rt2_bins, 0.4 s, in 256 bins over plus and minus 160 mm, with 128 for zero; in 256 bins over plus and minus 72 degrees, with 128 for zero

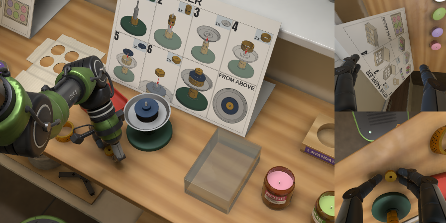R 362 -35 20, 1 10 -100, 8 99 10, 34, tips 0 -26 146, 12 25 146, -12 25 147. L 383 547 280, 35 29 -89, -94 11 -33, 126, tips 0 75 145, 12 -74 147, -12 -74 147. Base. Camera 39 -726 1154, 35 48 -80, 77 -64 -4

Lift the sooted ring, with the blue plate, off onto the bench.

0 137 121 177 126 128 140 161 128 124 127 128 135 129 128 135 128 128 128 128 128 128 128 0 128 128 128 128 128 128 128 128 128 128 128 128
